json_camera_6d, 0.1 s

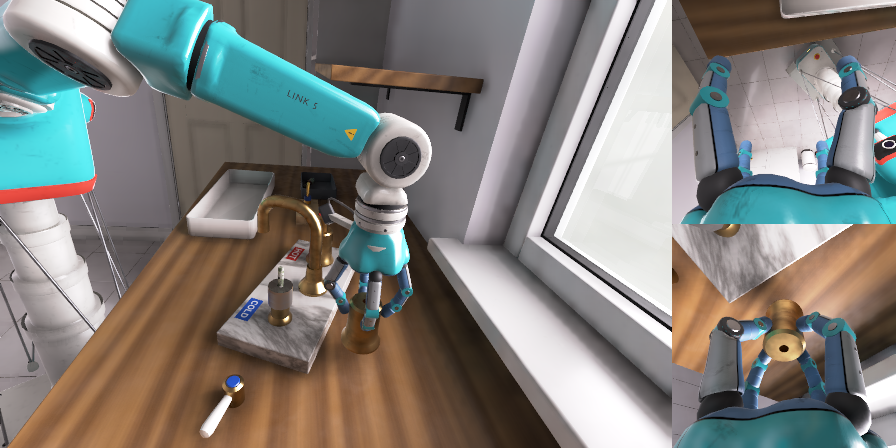R 39 112 437, -9 90 44, 100 8 3, 39, tips 0 -26 123, 26 0 123, 0 27 123, -27 0 123. L -430 -408 933, -9 90 44, 67 38 -64, 126, tips 0 73 123, 73 0 123, 0 -73 123, -73 0 123. Base. Camera 379, 9 -89 -44
{"right": {"position": [0.039, 0.112, 0.437], "rotation": [0.014, -0.437, 0.899, 0.996, 0.083, 0.025], "gripper": 0.039, "thumb": [0.000, -0.026, 0.123], "index": [0.026, 0.000, 0.123], "middle": [0.000, 0.027, 0.123], "ring": [-0.027, 0.000, 0.123]}, "left": {"position": [-0.430, -0.408, 0.933], "rotation": [0.740, -0.235, 0.630, 0.667, 0.379, -0.642], "gripper": 0.126, "thumb": [0.000, 0.073, 0.123], "index": [0.073, 0.000, 0.123], "middle": [0.000, -0.073, 0.123], "ring": [-0.073, 0.000, 0.123]}, "base": [0.000, 0.000, 0.000]}

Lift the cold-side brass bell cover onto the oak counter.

{"right": {"position": [0.042, 0.136, 0.446], "rotation": [0.020, -0.432, 0.902, 0.997, 0.081, 0.017], "gripper": 0.025, "thumb": [0.000, -0.009, 0.116], "index": [0.003, 0.000, 0.112], "middle": [0.000, 0.003, 0.112], "ring": [-0.001, 0.000, 0.111]}, "left": {"position": [-0.430, -0.408, 0.933], "rotation": [0.740, -0.236, 0.630, 0.667, 0.379, -0.641], "gripper": 0.126, "thumb": [0.000, 0.073, 0.123], "index": [0.073, 0.000, 0.123], "middle": [0.000, -0.073, 0.123], "ring": [-0.073, 0.000, 0.123]}, "base": [0.000, 0.000, 0.000]}
